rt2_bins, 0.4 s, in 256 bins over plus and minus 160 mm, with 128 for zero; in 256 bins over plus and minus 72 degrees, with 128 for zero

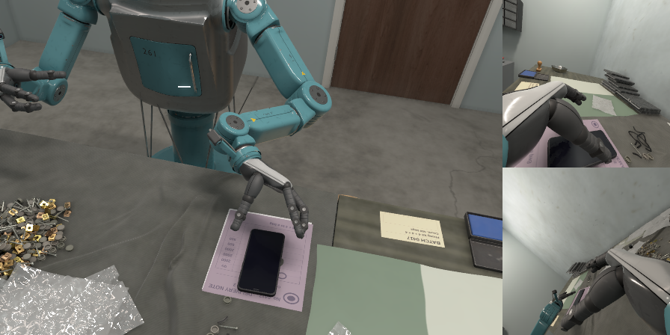R 584 -79 951, -15 99 3, 99 15 2, 96, tips 15 -12 123, 21 106 124, 4 106 125. L 723 426 826, 87 11 -48, 4 -99 -14, 96, tips 15 12 123, 21 -106 124, 4 -106 125. Camera 1241 501 1396, -75 -16 -64, -24 97 4

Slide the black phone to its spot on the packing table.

0 128 128 128 128 128 128 0 128 128 128 128 128 128 128 128 128 127 126 124 126 129 129 0 128 128 128 128 128 128 128 128 128
